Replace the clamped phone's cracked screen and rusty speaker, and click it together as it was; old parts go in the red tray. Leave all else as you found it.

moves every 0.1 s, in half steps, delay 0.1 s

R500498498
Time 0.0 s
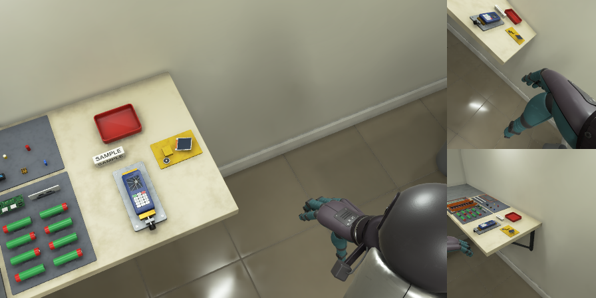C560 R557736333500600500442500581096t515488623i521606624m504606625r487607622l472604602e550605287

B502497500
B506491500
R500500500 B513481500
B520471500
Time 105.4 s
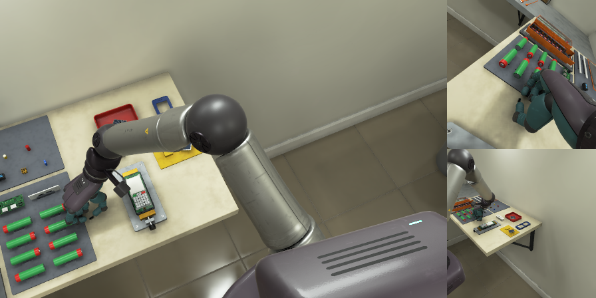C560 R425774356507599488415500447006t518532607i518563608m506543574r491540566l479539559e501662354

R504508498
hold
hold
Ri500500501
Rt500501499i500499500
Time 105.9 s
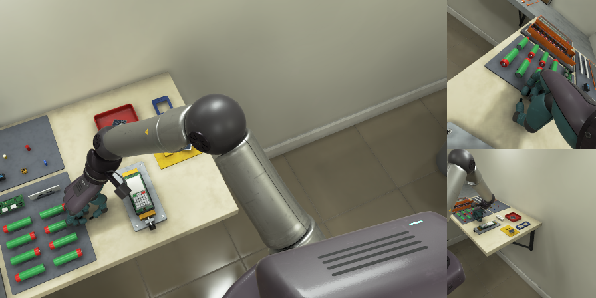C560 R425775356507599487415499447006t518532606i518563607m506543574r491540566l479539559e500662354

R504502500t500503498i500498499m500500498r499500498l500500498
Rm500500497r499500497
Rt500503499m500500497l500500497
Rm500500497r500500497
Rm500500497r500500497l501501498
Rm500500497l501501498
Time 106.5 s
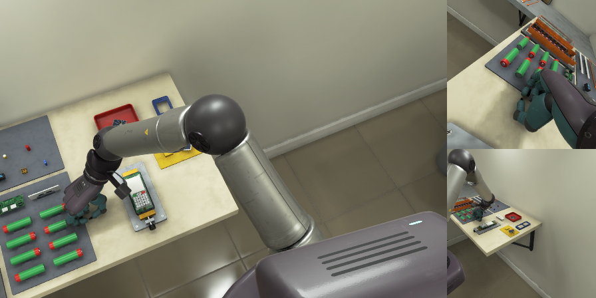C560 R425775356507599487415499447002t518535605i518561606m506544570r490540562l479540556e500662354

Ri500499500m500500497r500501498l500501498
Ri500498500r500501498l500500498
Rm500501498
Rt500501500r500501499
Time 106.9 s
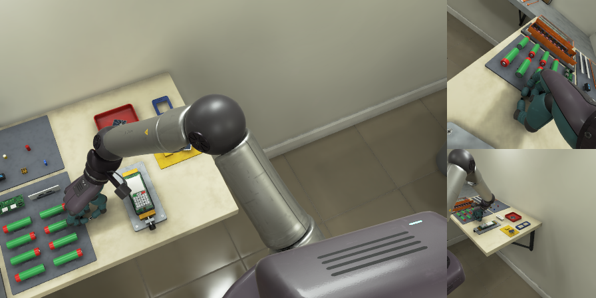C560 R426775356507599487415500447001t518536605i518560606m506544567r490541559l478540554e500662354

hold
hold
Ri500499500
hold
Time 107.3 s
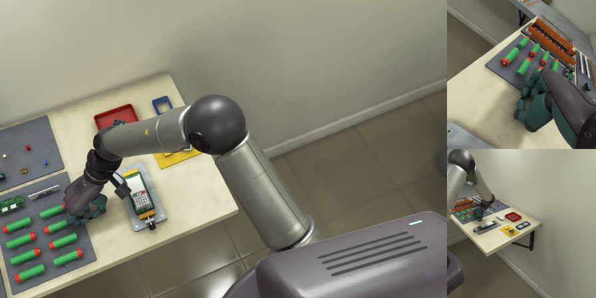C560 R426775356507599488415500447000t518537605i518560606m506544566r490542559l478540553e500662354

hold
hold
Rt500501501i500499501
hold
Ri500499500
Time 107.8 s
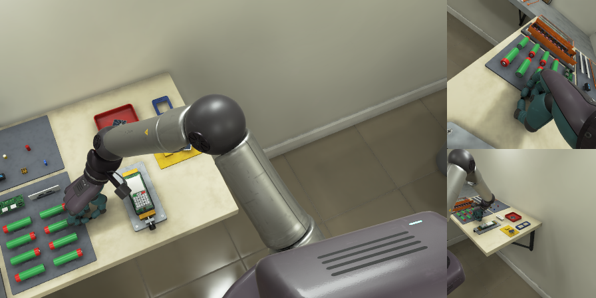C560 R426775356507599487415500447000t518538605i518559607m506544566r490542559l478540553e500662354

R502500500i500498500
Rt499497501i500500501m500499508r500497504l501498504
Rt499496502
Rr500497504
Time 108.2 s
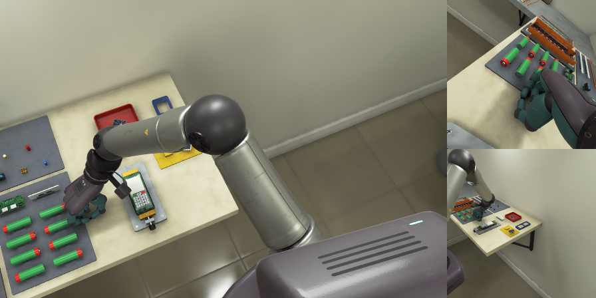C560 R426775356507599488415500447000t518537605i519558607m507543572r490539562l479539556e500662354

Rt499496502r500500502l500500502
Ri499501501
Rt499496502r500501501l500500501
Rr500501501l500500501
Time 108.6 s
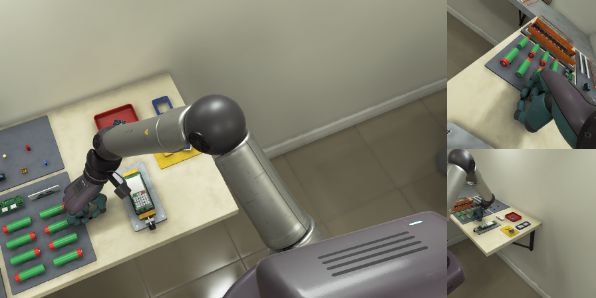C560 R426775356507599488415500447000t517535606i518558607m506543574r490539564l479538558e500662354

R502500500t500497502i500502501r500501501
R502496500r500501501l500501501
R504488500t500498502r500500501
R504476498t500499501i500499500r500500501
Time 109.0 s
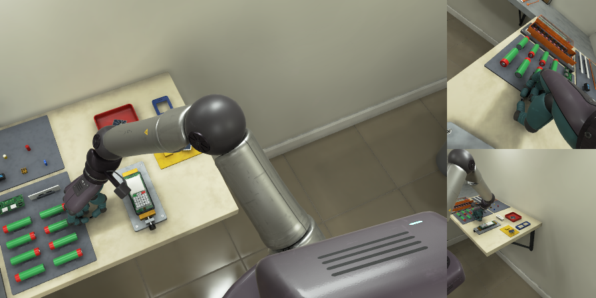C560 R426774356507599488415500447003t517533607i518560608m506543574r490540565l479539559e500662354

R506462502t501504498i501496498m500500498r500500499l500500499
R513450513500502500500t501502499i500499500m499500500r500500501l501500500
R526446531500506500500t500502499m500500501
R547452556500512500500m500500501r500500501l500500501e542472504
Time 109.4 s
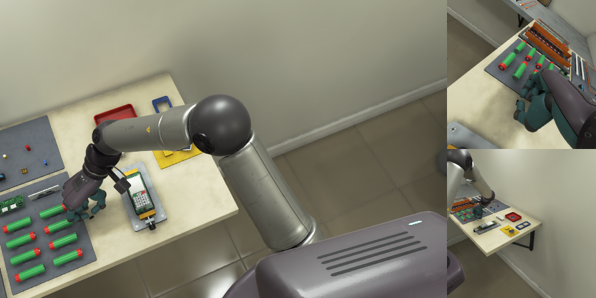C560 R427767358507599487415500448000t518535606i519558608m506543574r490540566l479539559e503658351

R562464577500516500500e549478514
R573480590500518500500e547484522
R575492592500518500500e541492524
R573502590500516500500e535498528
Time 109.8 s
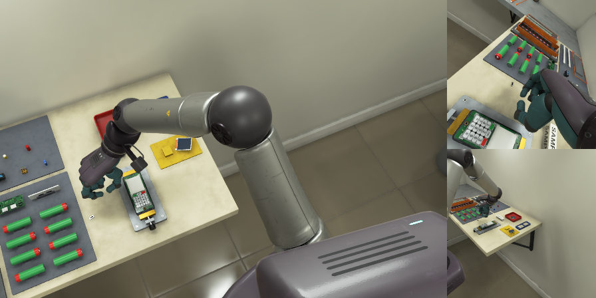C560 R438763372506599487410500457000t517536606i518559608m506543574r490540566l478539560e512655354

R566508579500514500500
R551514559
R532516536
R515512517500502500500
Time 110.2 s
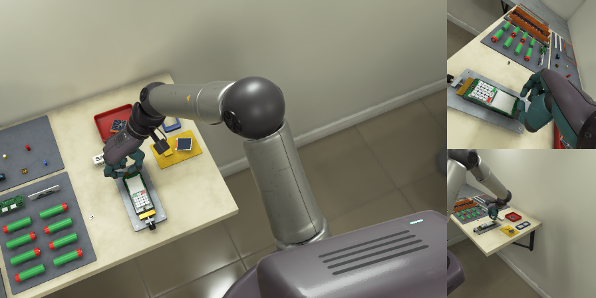C560 R447765383505599486407500463000t517536606i518559608m506543574r490540566l478539560e515655358

hold
R504500502
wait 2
R504502492
R505506488
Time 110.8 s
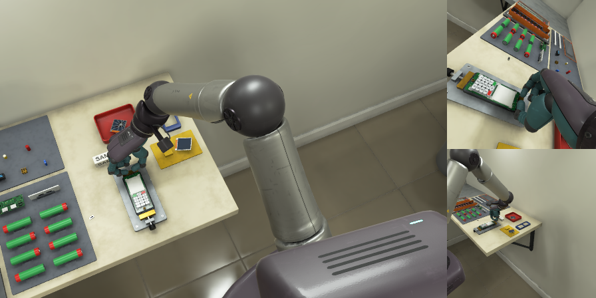C560 R448766384505599486407500463000t517536606i518559608m506543574r490540566l478539560e515656359

R505510488
R504512492
R504512496
R502510498
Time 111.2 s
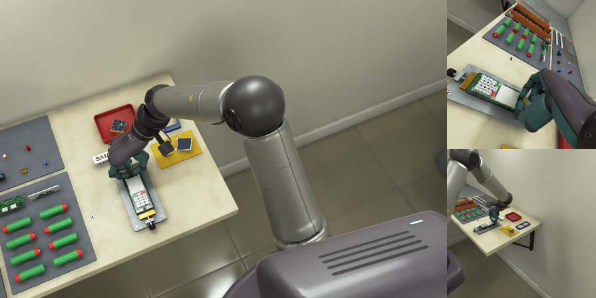C560 R448768382505599486407500463000t517536606i518559608m506543574r490540566l478539560e515656359

hold
R502502500
hold
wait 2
Rt500496500i499505499
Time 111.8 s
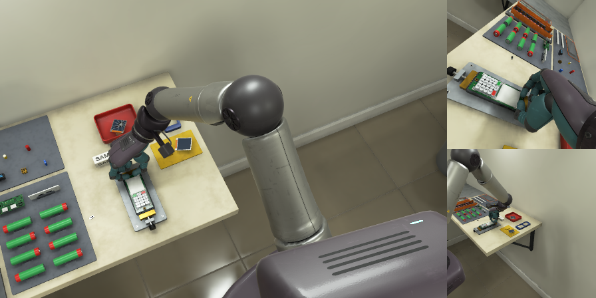C560 R448769382505599486407500463000t517536606i519558608m506543574r490540566l478539560e515656359

hold
Ri499506500
Ri499502501
Ri500500501
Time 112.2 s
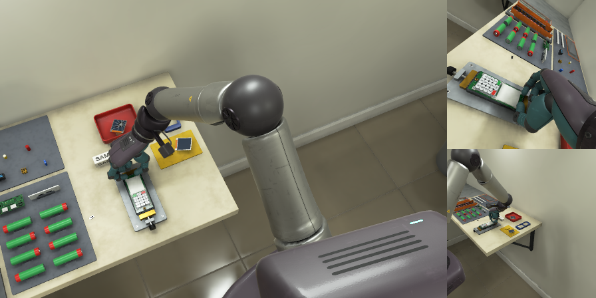C560 R448769382505599486407500463006t517532606i518563608m506543574r490540566l478539560e515656359

R502494498
R502490500
R500482506
R499478512
hold
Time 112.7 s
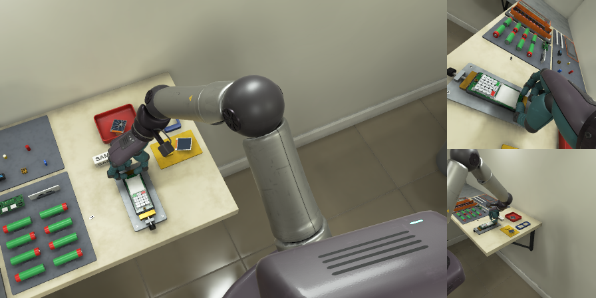C560 R448767383505599486407500463006t517532606i518563608m506543574r490540566l478539560e515656359

R500490506
hold
hold
hold
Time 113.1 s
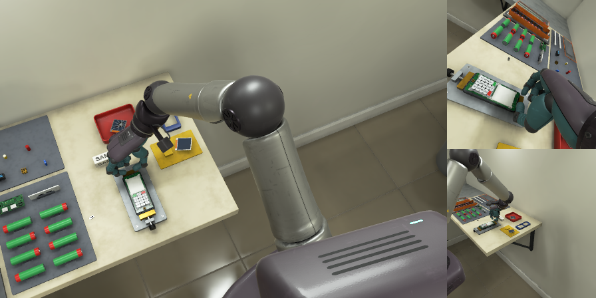C560 R448765384505599486407500463006t517532606i518563608m506543574r490540566l478539560e515656358

R496488492500498500500
R485476479
R461470452500492500500
R438474427500488500500e476494471
R421486408500482500500e465502474
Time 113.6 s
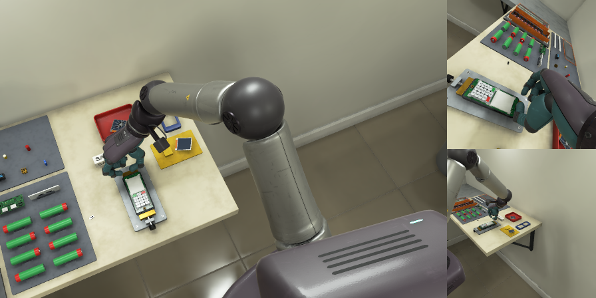C560 R444762379505599486408500461006t517532606i518563608m506543574r490540566l478539560e513654355

R417500400500480500500e455512478
R421524404500480500500e447524487
R432546415500484500500e444534495
R453556442500488500500e452538504
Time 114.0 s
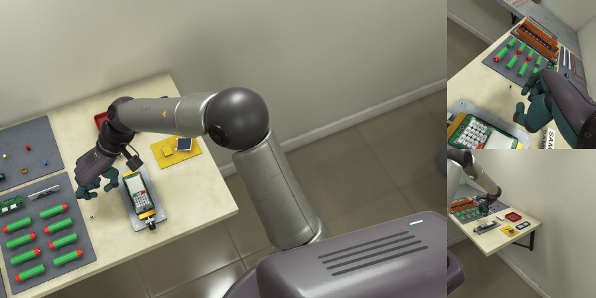C560 R430763364508599487413500450006t517532606i518563608m506543574r490540566l478539560e505657352

R474552467e464532510
R491534488e483522511
hold
hold
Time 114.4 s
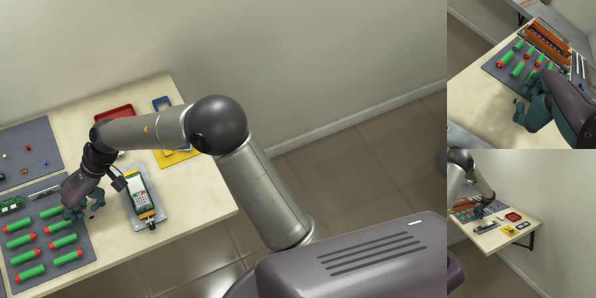C560 R425772358508599488415500447006t517532606i518563608m506543574r490540566l478539560e501662353

hold
R508504494500490500500
R511510487500484500500
R509514488500484500500
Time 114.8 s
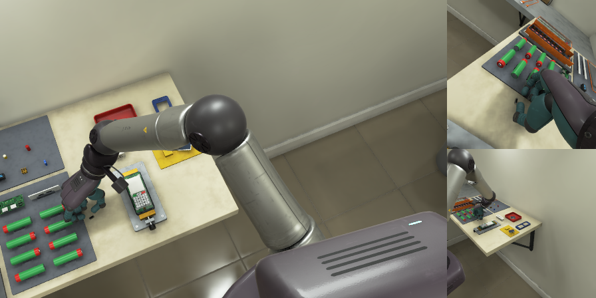C560 R425773357509599488417500444006t517532606i518563608m506543574r490540566l478539560e500662354

R506514494
R504510498
R504506500
R504504500
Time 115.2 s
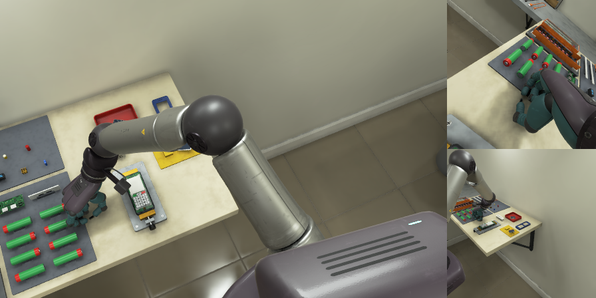C560 R426775356509599488420500440006t517532606i518563607m506543574r490540566l478539560e499663354

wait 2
Rt500501500i500499500
Rt500503499i500497499m500500498r500500498l501500498
Rm500500497r500500497l501500497
Rm500500497r500500497
Rm500500497r500500497l500500497
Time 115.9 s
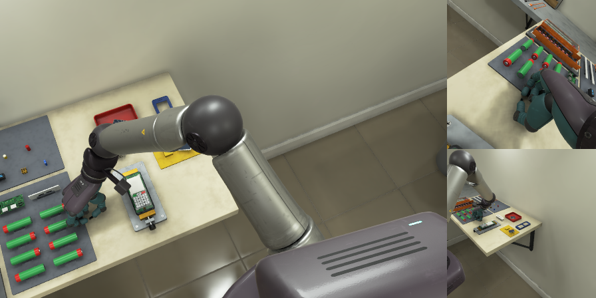C560 R426775356509599488420500440002t517535605i518561606m506543571r490540564l479539557e499664354

Rm500500497r500500497
Rt500501500m500500497l500500498
Ri500499500m500500497r500501498l500501498
Rm500501498
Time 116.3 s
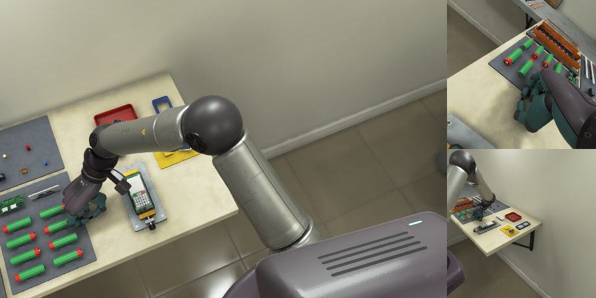C560 R426775356509599488420500440001t517536605i518560606m506543568r490540561l479540555e499664354

Rr500501499
Rt500501500i500499500r499501499
hold
Ri500499500
Ri500499500
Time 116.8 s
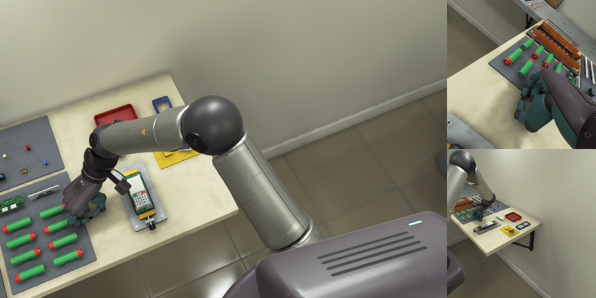C560 R426775356509599488420500440000t517537605i518559606m506544567r490541560l478540554e499664354

hold
Ri500499500
hold
Rt500501500
Ri500499500
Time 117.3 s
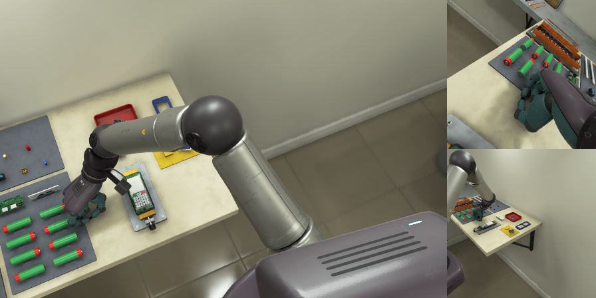C560 R426775356509599488420500440000t517537604i518559606m506544567r490541559l478540554e499664354

hold
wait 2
Ri500499500
R502496500
R502492500
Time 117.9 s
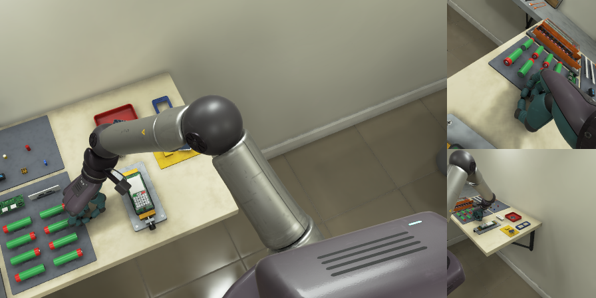C560 R426775356509599488420500440000t518538604i519558606m506544567r490541559l478540554e499664354

R502484500t500497502i500501502m500497505r501497504l501498504
R502472500
R506460506500502502500l501498503
R515448515500504502500m500502504r500500502l500500502
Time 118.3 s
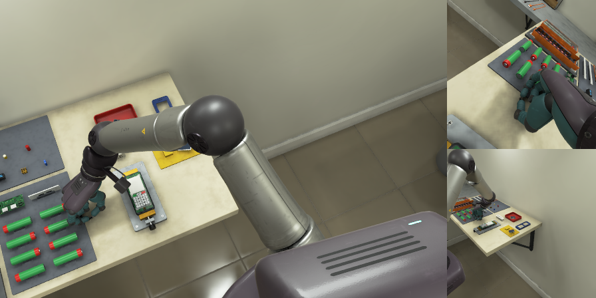C560 R426771356509599488420500440000t518535606i519559608m507541571r491538563l479538557e500662353

R532446536500510500500
R551454559500516500500e546470504
R564468579500522500500r500501501l500501501e551474513
R573482588500526500500e549482520
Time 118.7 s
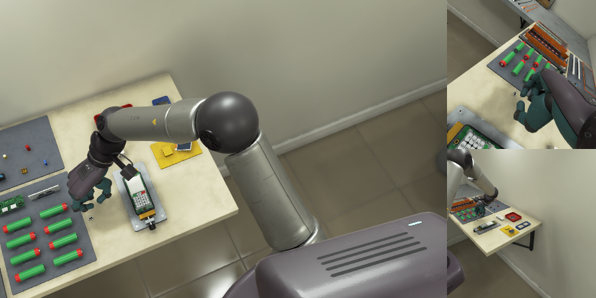C560 R433763365508599488415500447001t517535606i519559608m507544574r491539565l479539559e508656353

R573494588500526500500e543488520
R573502588500524500500r499501501e537496524
R562510575500518500500
R547516556500512500500
